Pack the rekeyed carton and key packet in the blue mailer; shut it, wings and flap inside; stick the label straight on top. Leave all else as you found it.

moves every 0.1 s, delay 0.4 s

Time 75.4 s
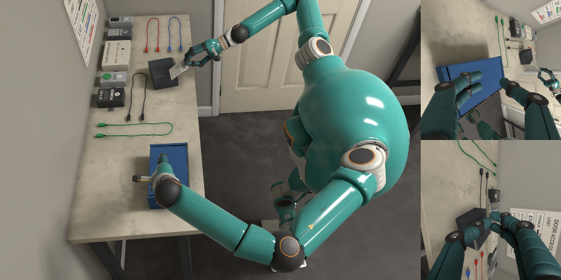C551 R477725525412543480458410490000t500492645i512506646m488506646e588676572 L460720393475565572517430569030t500524646i512477647m488477647e541693321

R497502446500501496500e440484473
R496499446501502497500
R497499446501504498500
R497500446501505500500
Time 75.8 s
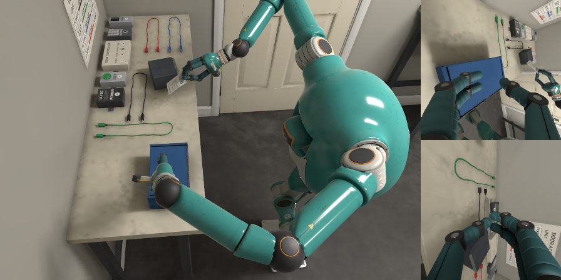C551 R476725502412544481457410492000t500493645i512506646m488506646e565666566 L460720393475565572517430569030t500524646i512477647m488477647e541693321

R498501446501504503500e444493442
R498501446500503504500e451496438
R498500446500503504500e459499437
R497500446500503503500t500508496m500493497e466504437
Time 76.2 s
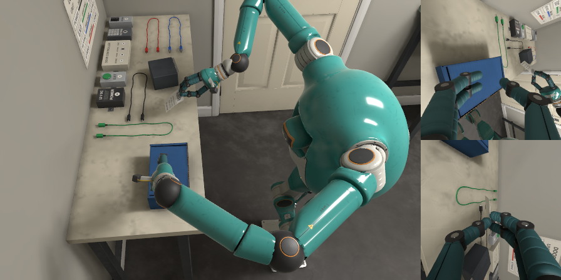C551 R475725481414548484453412492000t500492645i512506646m488506646e545661553 L460720393475565572517430569030t500524646i512477647m488477647e541693321

R497499445500503502500e474502438
R497501447e481504442
R497499448500502501500e487504446
R498504452e490509450
